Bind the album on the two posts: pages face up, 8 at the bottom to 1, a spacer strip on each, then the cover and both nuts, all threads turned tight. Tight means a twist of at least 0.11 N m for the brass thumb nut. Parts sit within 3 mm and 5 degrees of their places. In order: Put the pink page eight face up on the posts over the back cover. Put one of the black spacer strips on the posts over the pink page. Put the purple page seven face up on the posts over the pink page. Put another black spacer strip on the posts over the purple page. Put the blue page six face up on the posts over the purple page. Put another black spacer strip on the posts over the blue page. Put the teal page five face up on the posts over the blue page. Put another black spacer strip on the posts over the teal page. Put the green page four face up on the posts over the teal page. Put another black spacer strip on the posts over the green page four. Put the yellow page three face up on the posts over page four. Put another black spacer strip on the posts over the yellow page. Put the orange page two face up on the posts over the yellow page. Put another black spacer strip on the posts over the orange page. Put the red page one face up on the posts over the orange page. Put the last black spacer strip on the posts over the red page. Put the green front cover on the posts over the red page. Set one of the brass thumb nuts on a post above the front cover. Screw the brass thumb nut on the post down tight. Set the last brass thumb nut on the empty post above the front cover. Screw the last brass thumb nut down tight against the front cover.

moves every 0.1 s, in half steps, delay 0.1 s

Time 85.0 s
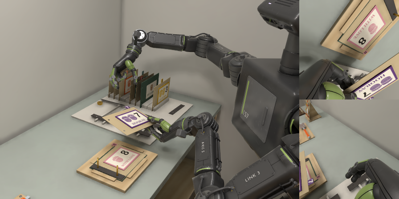C525 R485623548528578444405517475060t515509624i524584625m506584625r490541565l478540559e569588581 L514637495420487558512401495000t515461624i524446626m506446625r490457556l478458552e554640398

R446522482522458529500l501499501 L478516444510472463500e470466480
R446522482524458530500 L480528451505484477500e479474467
R447520483524456530500 L485532464i499504499m500503499r500500501e495490465
R450520483524456530500 L494520480e502500480
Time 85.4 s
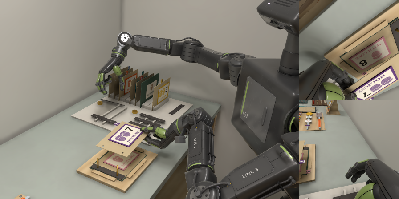C525 R472629545525591467416504447060t515509624i524584625m506584625r490541566l479539560e554591574 L509643485412501547495401491000t515461624i524446626m506446625r490457557l478458552e550635391

R450524483524456530500
R449524485524456530500 L503498500i499505498
R449526485522456529500
R453538486521460528500
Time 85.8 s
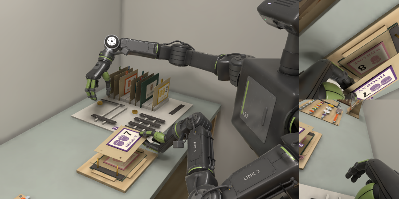C525 R460635543511599490437499422060t515509624i524584625m506584625r490541566l479539560e542594565 L509645484412501547495400492000t515461624i524446626m506446625r490457557l478458552e550635390

R460550487519464526500
R478554491512478517500
R496550496
R503528500501500501500
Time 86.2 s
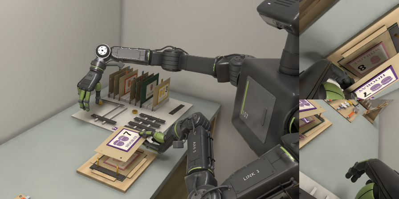C525 R454647542500600500452500412060t515509624i524584625m506584625r490541566l479539560e537598559 L509645484412501547495400492000t515461624i525446626m506446625r490457557l478458552e550635390

hold
hold
hold
hold
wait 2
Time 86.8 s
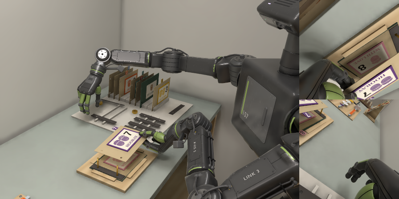C525 R454648542500600500452500412060t515509624i524584625m506584625r490541566l479539560e537598559 L509645484412501547495400492000t515461624i525446626m506446625r490457557l478458552e550635390

R503496497
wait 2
Rt500499500i499501500m500499500
R504496498t500495501i497507501m499489497
Rt500487500i495514500m498468479
Rt500482499i494516499m499463461
Rt500484498i494514498m501475457
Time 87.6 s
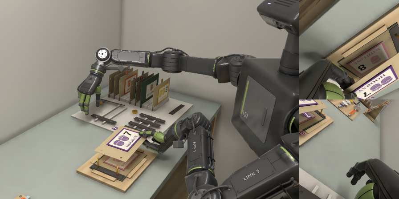C525 R454648542500600500452500412062t515500625i520595626m504560612r490541566l479539560e537598559 L509645484412501547495400492000t515461624i525446626m506446625r490457557l478458552e550635390

Rm501491472
Rm501498488
Rm501499496
hold
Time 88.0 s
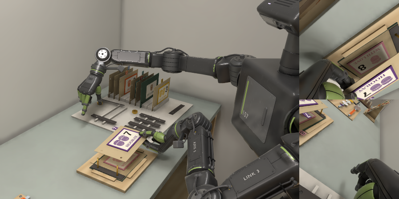C525 R454648542500600500452500412071t515488623i516604624m506544576r490541566l479539560e537598559 L509645484412501547495400492000t515461624i525446626m506446625r490457557l478458552e550635390

Rt500510501i499495501m500500499 L498502493501500501500
L491510483502498504500
R503496497t500508501i500495501 L489514479502498504500
Ri500500499 L492512482502500504500
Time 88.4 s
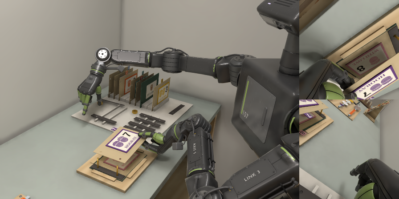C525 R454648542500600500452500412058t515497624i515596627m506543574r490541566l479539560e537598559 L507646482411499546497400491000t515461624i525446626m506446625r490457557l478458552e551636388

L497508486
Ri500504498
hold
hold
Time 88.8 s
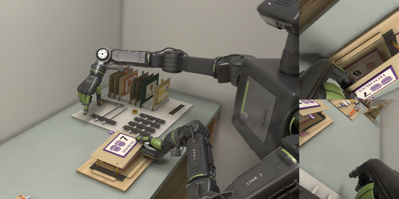C525 R454648542500600500452500412055t515498625i515593627m506543574r490541566l479539560e537598559 L506648480412497547498400490000t515461624i525446626m506446625r490457557l478458552e552636385

Rt500502500i500507498 L501498499
Rt500506501i500502500m500500498r500500498l500500498
Rt500499500i500504498m500501500r500499500l500501500
Rt500498500m500500501l500500501
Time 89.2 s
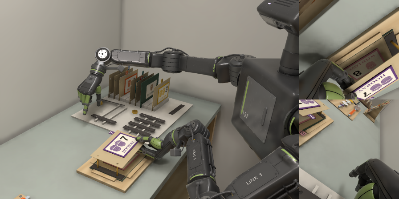C525 R454648542500600500452500412053t515501625i515595627m506544573r490540565l479539559e537598559 L506648480412497547498400490000t515461624i525446626m506446625r490457557l478458552e552636386

Ri500501498m500500501r500500501l500500501
Rt500504500i500499500
Ri500495500 L504502498
Rt501504499i500494500 L504506498
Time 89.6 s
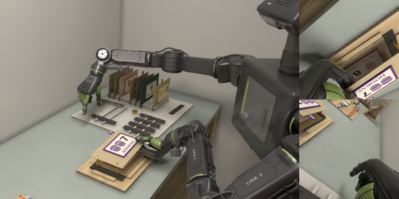C525 R454648542500600500452500412052t515502625i515594626m506544574r490540566l479539560e537598559 L506648480412497547498400490000t515461624i525446626m506446625r490457557l478458552e552636385

Rt500502499 L501508499
Rt500503496i500496495 L501506499
Rt500504499i500497500 L501508499
Rt500499501i500500499 L501508499
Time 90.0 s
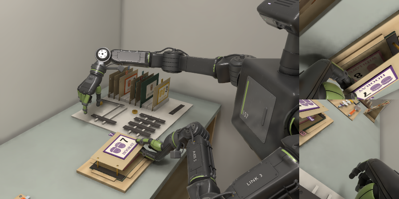C525 R454648542500600500452500412045t515506622i515587623m506544574r490540566l479539560e537598559 L506650480412497547498400490000t515461624i525446626m506446625r490457557l478458552e552637385

Rt500500498i500500498
Rt500502501i500497499m500500499
Rt500499500i500500498m500499500
Rt500501499i499500500m500499500
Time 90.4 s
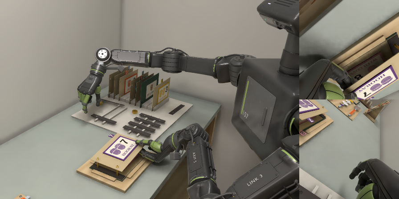C525 R454648542500600500452500412044t515506623i515586622m506544574r490540566l479539560e537598559 L506651480412497547498400490000t515461624i525446626m506446625r490457557l478458552e553637385

Rt500504500i500496500m500500499r500500499l500500499
Rt500499499i500500499m500501500r500500501l501500500
Rt500499500i501500500r500500501 L504496498
Rt500503501i500497500m500500499r500500499l500500499
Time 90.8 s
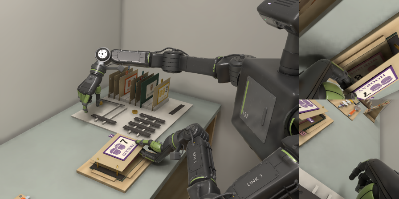C525 R454648542500600500452500412043t515506623i515585621m506544574r490540566l479539559e537598559 L506651480412497547498400490000t515461624i525446626m506446625r490457557l478458552e553637385

Rt500506500i500495500m500500497r500500497l500500497
Rt500505500
Rm500500497r500500497l501500497
Rt500494499i500505498m500500503r500500502l500500502 L501498499501500501500
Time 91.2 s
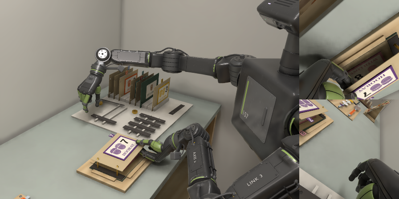C525 R454648542500600500452500412035t515512623i515581621m506544571r490540563l479539556e537598559 L506651480412497547498400490000t515461624i525446626m506446625r490457557l478458552e553637385

Rt500499494i501495486l500500503 L501498499507500498500
Rt501505485 L501498496513498495500
Rt501507485i501492490 L501498496515500492500
Rt501509490i501493498 L501498496515500492500
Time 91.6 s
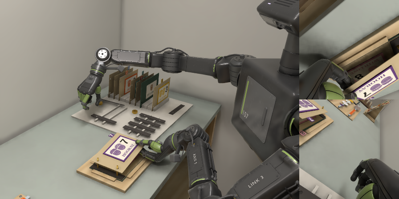C525 R454648542500600500452500412029t516515610i516575608m506544574r490540566l479539559e537598559 L506651480411497546495402483000t515461624i525446626m506446625r490457557l478458552e554638383

Rt501509496i501495500 L500498494515500492500
Rt500503499i500500499 L500496494515500492500t500493498
Rt500503499i500498499m500500498r500500499l500500499 L501496496511500494500t500497499i499502499m500501499
Rt500501500i500498500m500499500r500500501l500500501 Lt500501500i500499500m500499500
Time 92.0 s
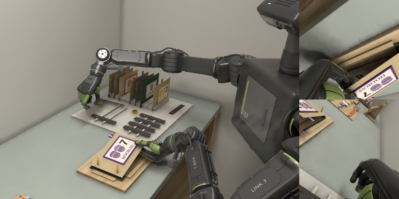C525 R454648542500600500452500412021t517522606i517571607m506544574r490540565l479539559e537598559 L506651479411497545489404473000t515462625i524446626m507446625r490457557l478458552e556639381

Rt500502500m500500501 L504494501500500497500t500503500i500497500m500497500
Ri500499500m500500501r500500501l501500500 L506492505495500490500t500504500i500495500m500495500
Rt500501500 L507492512491500483500t500506500i500493500m500494500r500500502l500501501
R504498498t500501500i500498500m500500499r500500499l500500499 L509494517486500476500t500504500l501502505
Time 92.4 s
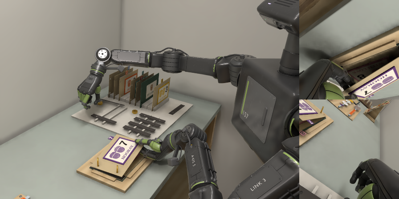C525 R454648542500600500452500412017t517524606i517569607m506544574r490540566l479539559e537598559 L506650480411505545482405476010t515466625i524441626m507441625r490457558l478459552e553637383

R520512502i500500501m500500499r499500500 L516498523485500472500i499497500r500503504l500501504
R538528506500502500500m500500501e535508533 L524502530485500472500r500501503l500501502
R551546510i500501500m500500501l500500501e547510541 L531504531488500478500l500500502e482480549
R556554511500502500500 L535502527494500486500i500501500r500500502e483478533
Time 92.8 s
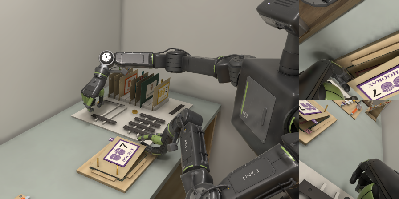C525 R460654543500600500451500413017t517525606i517569608m506543575r490540566l478539559e544600565 L511652487414526544464408486015t515468624i524438626m507438625r490459562l478460556e548633394

R538552506 L537502507497500500500e496496513
R514540500 L539498485499500513500r500500502l500500502e510514495
R503522497 L531488458498498526500r500500502e512514473
R503506497 L519474439498498537500
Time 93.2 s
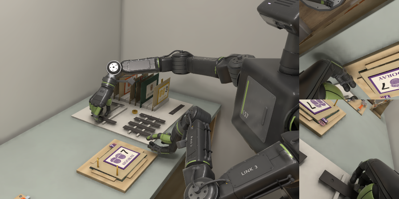C525 R465664544500600500450500413017t517525606i517569608m506543575r490540566l478539560e547603568 L518651484412520543472405487014t515468625i524439626m507438625r490459564l478460558e549634392

L512470437497498538500r500500502l501500501
L509472446497498533500r500501502l501501501
L506482467499500521500
L504492487499500510500
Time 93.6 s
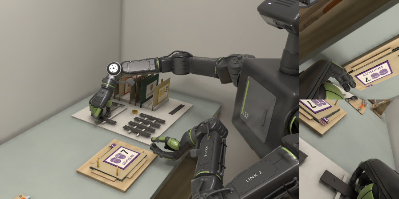C525 R465663544500600500450500413017t517525606i517569608m506543575r490540566l478539560e548603568 L520645473409500542494401489014t515468625i524439626m507438625r490460566l479461560e550633382

hold
hold
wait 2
Rt501505500i501495500
hold
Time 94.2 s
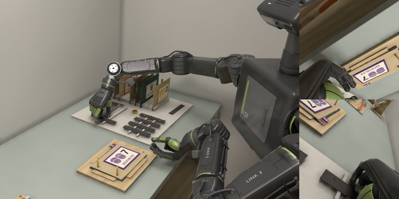C525 R465664544500600500450500413017t517525606i517569608m506543575r490540566l478539560e548603568 L520645473409500542495401489014t515468625i524439626m507438625r490460566l479461560e550633382

Ri500495500
Rt500502500i500495500
Ri500495500
Rt500499500i500499500
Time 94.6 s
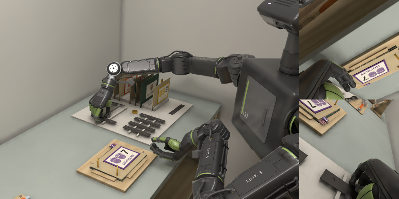C525 R465664544500600500450500413009t517529606i518563608m506543575r490540566l478539560e548603568 L520645473409500542495401489014t515468625i524439626m507438625r490460566l479461560e550633382

Rt500500499i500498499m500500499r500500499l500500499
Rt500503498i500497498m500500497r501500497l501500497
hold
Rt501505498i501495498m500500497r500500497l501500497
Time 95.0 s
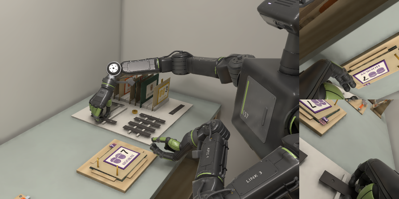C525 R465663544500600500450500413009t517529606i518562608m506544573r490540565l479539558e548603568 L520645473409500542495401489014t515468625i524439626m507438625r490460566l479461560e550633382

R503496497m500500497r500500497l500500498
R501490499t500505498i501493497m500500497r500500497l500500498
R501474499i501492497m500500497r500500497l500501498
R503452497
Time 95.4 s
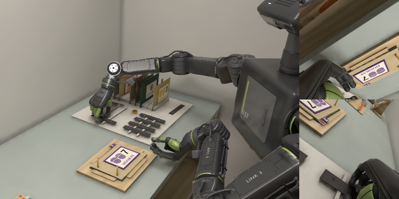C525 R465662544500600500450500413008t518530607i518562608m506544569r490540561l479539555e548602568 L520645473409500542495401489014t515468625i524439626m507438625r490460566l479461560e550633382

R508440480m500500497r500501497l501501498
R521444443
R531454408500498500500t500506497m500500497l500501498
R537470390m500500497r499501498
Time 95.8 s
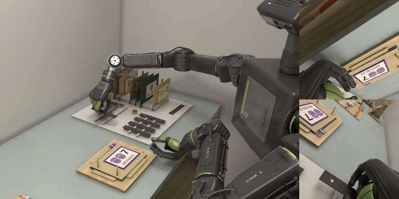C525 R467651536500600500451500413008t518530607i518562609m506544566r491541558l479541553e550598571 L520645473409500542495401489014t515468625i524439626m507438625r490460566l479461560e550633382

R538482380
R538486380497498500500e493494496
R538484380m500501499r500501499l500501499
R540484381500498500500
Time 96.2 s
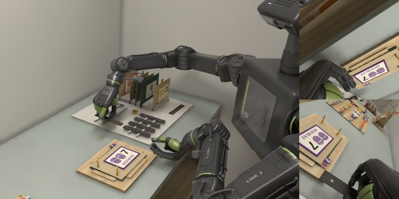C525 R475647511500600500452500412008t518530607i518562609m506544563r490541557l478541552e549597570 L520645473409500542495401489014t515468625i524439626m507438625r490460566l479461560e550633382

R540486378500498500500
R534490379497498500500
R524496377
R512508382500498500500e441512440
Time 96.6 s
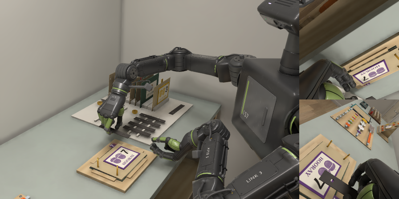C525 R482645484499600499453499412009t518530607i518562609m506545563r490542556l478542551e540600562 L520645473409500542495401489014t515468625i524439626m507438625r490460566l479461560e550633382

R502516392
R496516417
R497512442
R499506472
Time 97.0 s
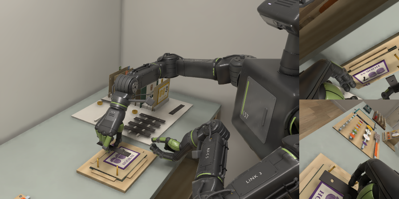C525 R482649463500600499454499411009t518530607i518562609m506545563r490542556l478542551e530603550 L520645473409500542495401489014t515468625i524439626m507438625r490460566l479461560e550633383

hold
hold
hold
hold
